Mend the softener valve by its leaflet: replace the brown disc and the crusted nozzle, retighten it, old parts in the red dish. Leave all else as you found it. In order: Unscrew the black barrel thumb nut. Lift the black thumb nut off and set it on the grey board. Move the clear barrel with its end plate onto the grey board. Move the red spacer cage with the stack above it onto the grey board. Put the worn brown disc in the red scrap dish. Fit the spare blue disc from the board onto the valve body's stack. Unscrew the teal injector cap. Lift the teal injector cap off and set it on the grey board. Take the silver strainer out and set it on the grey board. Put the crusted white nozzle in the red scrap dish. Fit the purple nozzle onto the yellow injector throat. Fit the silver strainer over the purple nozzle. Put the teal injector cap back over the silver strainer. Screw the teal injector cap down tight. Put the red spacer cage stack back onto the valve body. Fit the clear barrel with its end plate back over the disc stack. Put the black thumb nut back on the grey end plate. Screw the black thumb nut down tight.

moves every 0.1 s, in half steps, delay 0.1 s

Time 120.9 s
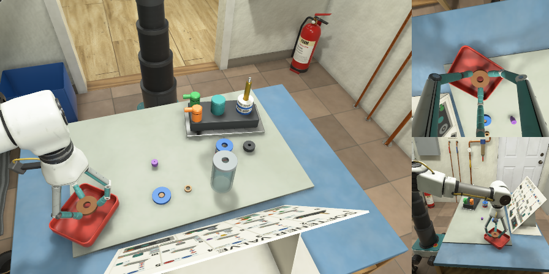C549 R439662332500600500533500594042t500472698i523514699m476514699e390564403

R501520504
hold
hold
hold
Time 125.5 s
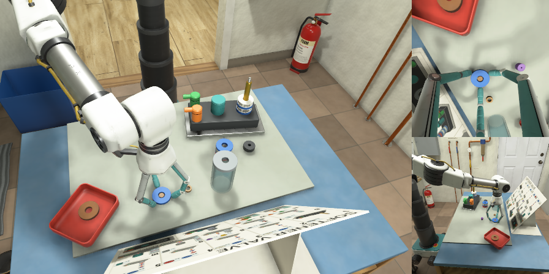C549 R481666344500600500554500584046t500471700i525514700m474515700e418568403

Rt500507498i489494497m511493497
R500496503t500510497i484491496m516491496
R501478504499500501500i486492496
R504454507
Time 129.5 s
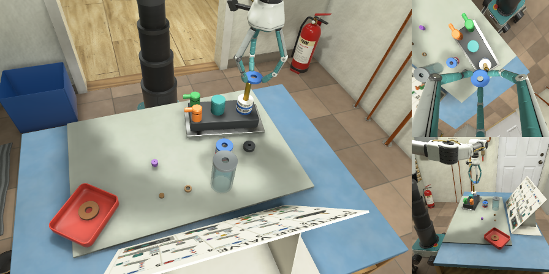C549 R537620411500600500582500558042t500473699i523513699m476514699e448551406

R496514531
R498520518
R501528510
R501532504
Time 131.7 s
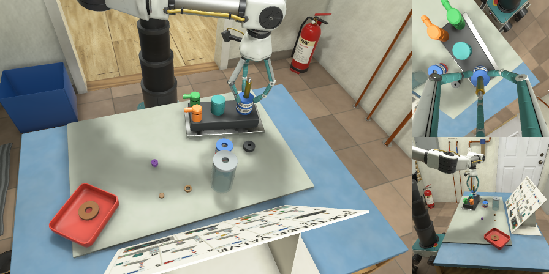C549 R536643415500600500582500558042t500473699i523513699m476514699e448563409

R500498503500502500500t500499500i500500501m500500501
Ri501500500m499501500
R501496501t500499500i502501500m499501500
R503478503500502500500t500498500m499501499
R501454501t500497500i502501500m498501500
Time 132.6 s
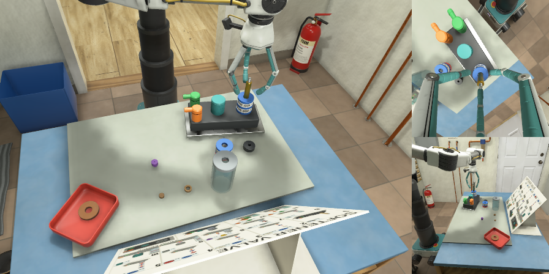C549 R535630414500600500583500555057t500465699i530517699m469518699e446556406

R451474497
R439510494500506503500
R432544493500506503500
R434562494501506501500
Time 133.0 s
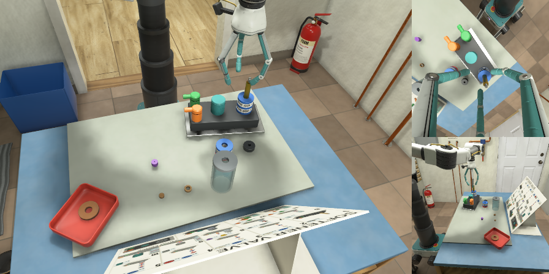C549 R526627413500600500585500552059t500464700i531518699m469518699e436557403

R444562496500506500500
R459548498
R477528499
hold
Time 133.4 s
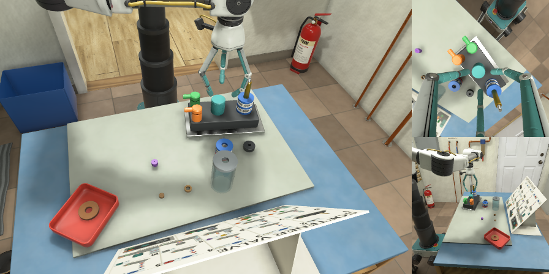C549 R516637412500600500587500550059t500464700i531518699m469518699e428562402

R500502503
hold
hold
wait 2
R501516501t500503500i497499500m503499500
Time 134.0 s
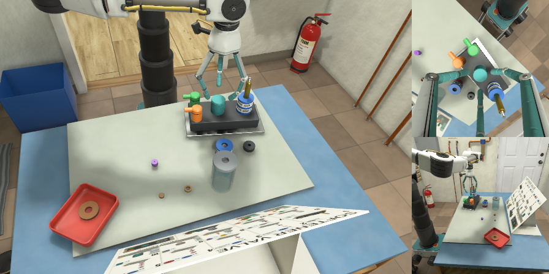C549 R516638412500600500587500550059t500464700i531518699m469518699e428562402

R501532501t500507499i492496499m508495499
R500542503t500502500i498499500m502499500
R500536503m499500500
R501522501
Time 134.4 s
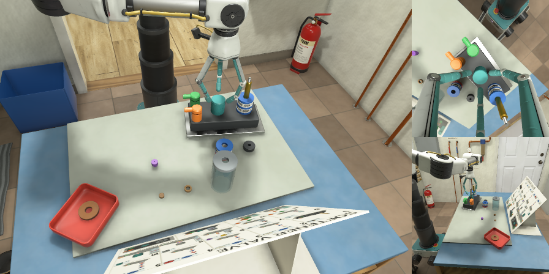C549 R516643412500600500587500550050t500468699i527515699m474515699e428565403

hold
hold
hold
Rt500503500i498499500m502499500
Rt500509500i493496500m507496500
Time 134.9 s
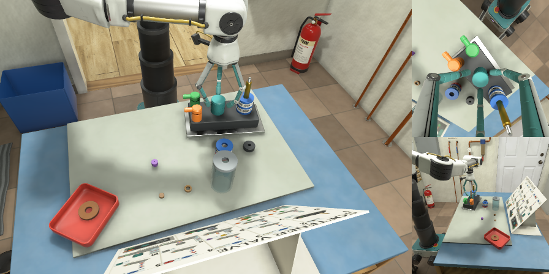C549 R516645412500600500587500550054t500467700i529516699m471516699e428565403

Rt500502500i498499500m502499500
Rt500507498i491495498m509495498
Rt500504500i498499500m502499500
Ri497498500m503498500
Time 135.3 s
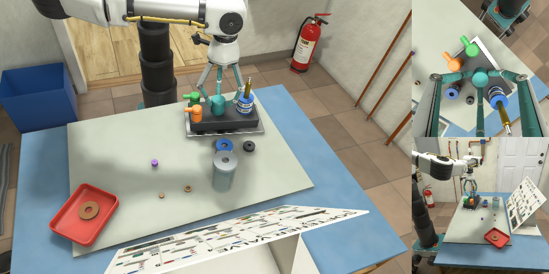C549 R516645412500600500587500550038t500475699i522513698m478513698e428565403

Rt500500501
Rt500506497i490494497m510494497
Rt500513495i482490494m518490494
Rt500515495i480489493m520489493
R500498503500498500500
R501498504500486500500
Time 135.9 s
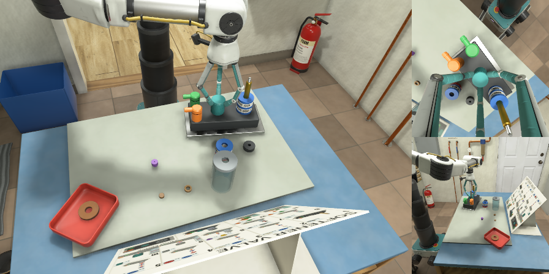C549 R516645412500600500586500550035t500476698i520512698m479512698e428565403

R501498504500472500500
R503498503500456500500i482488494
R501498501500444500500i484487494m521492494
R501496501500430500500i486486494m522495494
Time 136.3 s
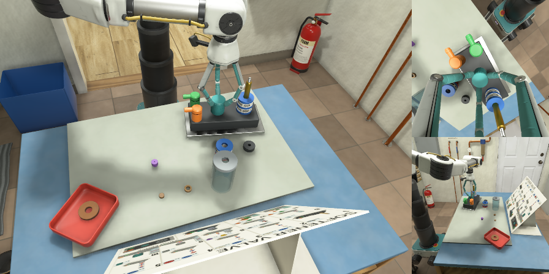C549 R516645412500600500574500568035t500476698i517515698m476508698e428565403

R503496500500418500500i488483494m524497493
R503498503499406501500i489480494m525500493
R501498504499404501500i490477494m526502494
R501496504500428500500
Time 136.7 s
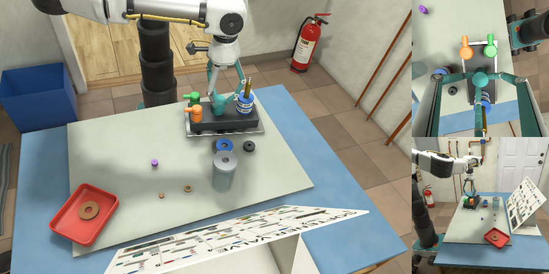C549 R517645412500600500530500595035t500476698i521514699m480510698e429562402

R498498504i485482493m521498494
Ri481485493m517496495
hold
hold
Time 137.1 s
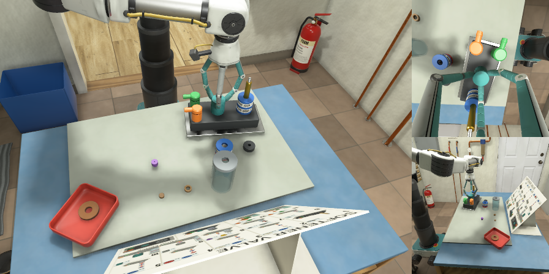C549 R517645412500600500514500599035t500476698i524512699m483512698e429561402

R498498504499456501500
R500498506499410501500
R501498507500376500500
R500498506500368500500
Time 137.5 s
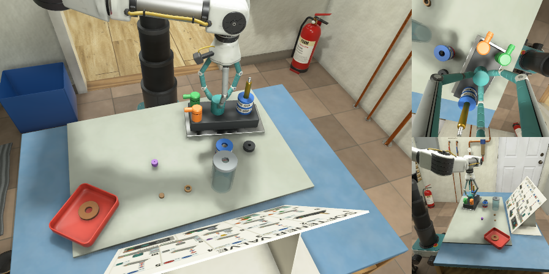C549 R517645412500600500473500596035t500476698i524512699m483511698e430560402

R497498506500366500500
R497498506500366500500t500513497i479486493m515495495
R496498504500366500500
R497498503500364500500
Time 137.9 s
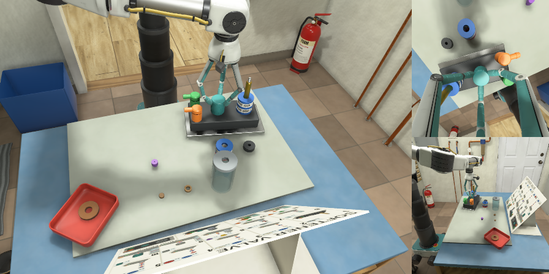C549 R517645413500600500412500547035t500476698i524512699m483511698e430557401

R497498503500364500500
R497498503500364500500
R499498501500366500500
R497498500500366500500
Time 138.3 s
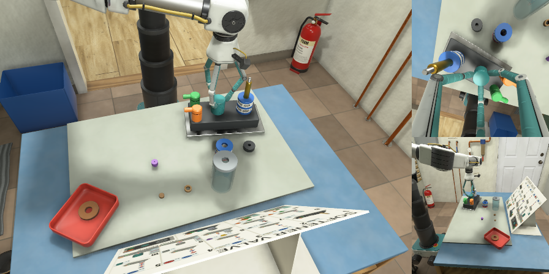C549 R516645413500600500405500467035t500476698i524512699m483511698e430554400

R499498499500366500500
R500498500500364500500
R500498500500364500500
R501498499501364501500
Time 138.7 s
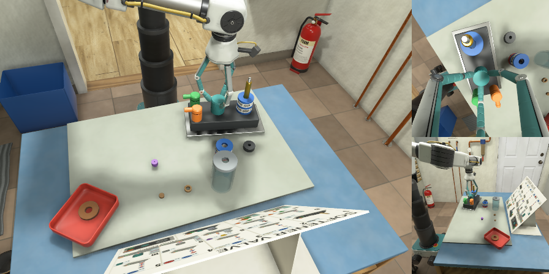C549 R515645412500600499468500405035t500477698i524513699m483511698e430552400

R501498499501366501500
R503498500501366501500t501512496i479485492m514496495
R503498500500366500500
R503498500500372500500
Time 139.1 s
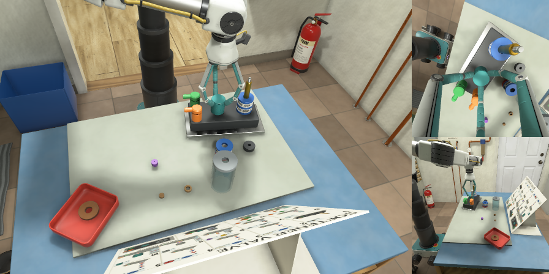C549 R515645411500600500537500407035t500477698i523513699m482512698e430550400

R504498502500410500500
R503498503500452500500
hold
hold
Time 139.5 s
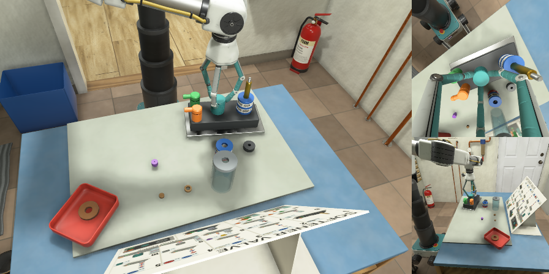C549 R516645411500600500571500429035t500476698i523513699m482511698e430549400

hold
Rt501509498i484489495m510497497
R504498504499502501500t500503499i495496498m504499499
Rt500499500i501500500m499500500
R506498506500510500500t500499500i501500500m499501500
R506498506500548500500t500498500i502501500m499501500
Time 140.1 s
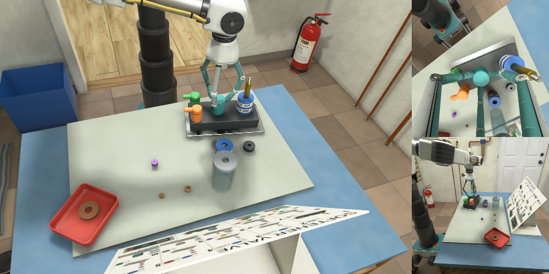C549 R516645411500600500570500428038t500474698i524514699m480512698e431549400

R504498504500592500500t500498500i502501500m499502500
R503498503500622500500
R501498504500634500500
R500498503500636500500t500501500
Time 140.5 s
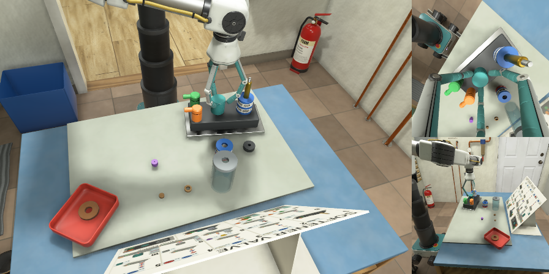C549 R516645412500600500514500401043t500473698i526515699m478515699e431550400

R500498503500638500500t500501500m500498499
R500498503500636500500m501498499
R500498503500636500500
R500498503500636500500
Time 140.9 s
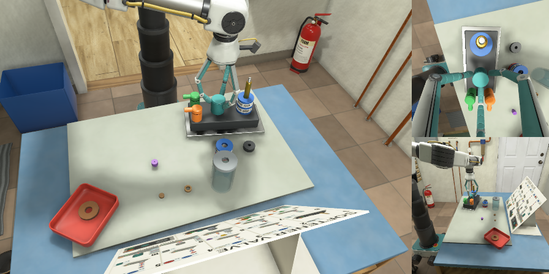C549 R516645412500600500437500422042t500474698i526515699m478514698e430553400

R501498501499638501500
R501498501499638501500e499508501
R503500503499638501500
R503498503500636500500
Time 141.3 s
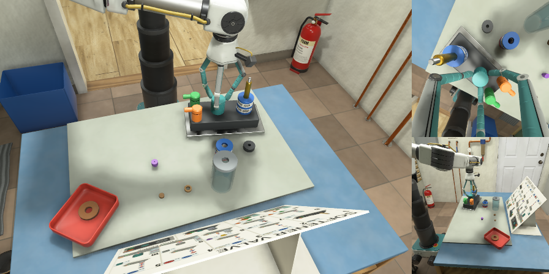C549 R516645412500600500400500494042t500473698i526515699m478513698e430554401

R503498503500636500500m500500501
R501498501500638500500
R500500503499638501500
R500498503499638501500t500498500m497501500
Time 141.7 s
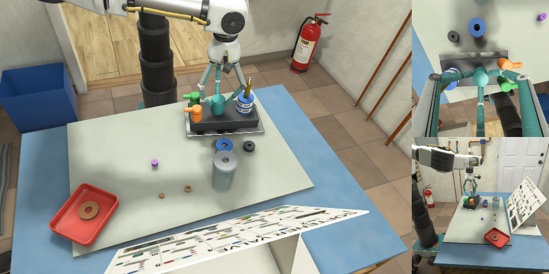C549 R516645412500600500428500569042t500473698i526515699m478514699e429557401

R500498503499636501500
R500498503500636500500m497501500
R501498501499636499500t500498501
R503498503500638500500m498501500
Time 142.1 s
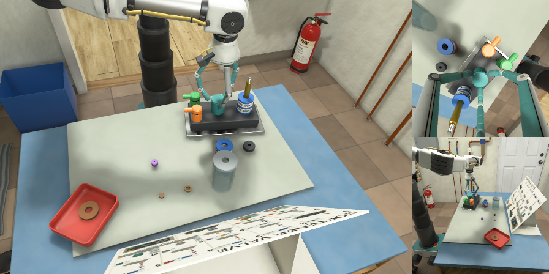C549 R516645412500600500492500600045t500471698i526515699m475515699e428561402

R503498503500638500500m498501501
R501498504500638500500
R501498501499628501500
R500500503499590501500
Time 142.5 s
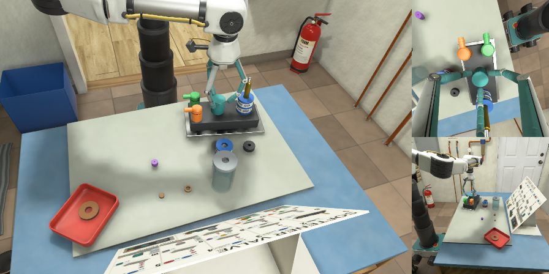C549 R516645412500600500568500573048t500470699i526515699m473516700e428565403

R501498501500548500500i501501501
hold
hold
hold
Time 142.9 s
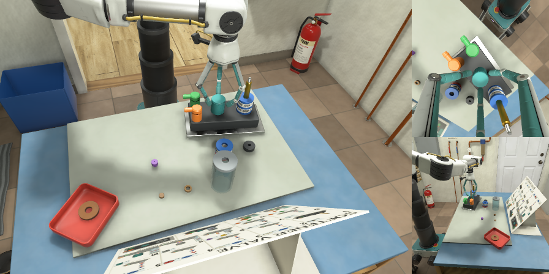C549 R516645412500600500587500550049t500470699i527516700m473516700e428566403

hold
hold
hold
R501500501
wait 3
R501498504499498501500t500502501i497498500m503498500
